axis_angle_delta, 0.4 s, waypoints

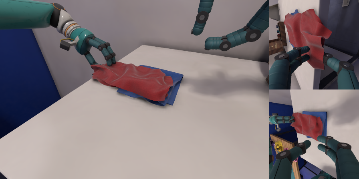R 459 29 141, 1 57 -82, 0 -82 -57, 15, tips 0 -17 145, 12 16 147, -12 16 146. L 513 296 6, -2 -81 -58, 0 58 -81, 19, tips 0 18 144, 12 -19 146, -12 -18 146. Base. Head 26 35. Camera 187 38 192, 73 36 -58, 44 -90 0

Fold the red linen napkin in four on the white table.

right position: 0.0 0.0 0.0; rotation: -0.95 -0.23 -0.19 0.7; thumb: 0.0 0.0 0.0; index: 0.0 -0.1 0.0; middle: 0.0 0.0 0.0
left position: 0.1 0.3 0.2; gripper: 0.7; thumb: 0.0 -0.7 -0.1; index: 0.0 0.7 -0.1; middle: 0.0 0.7 -0.1
base: -0.1 0.0 0.0
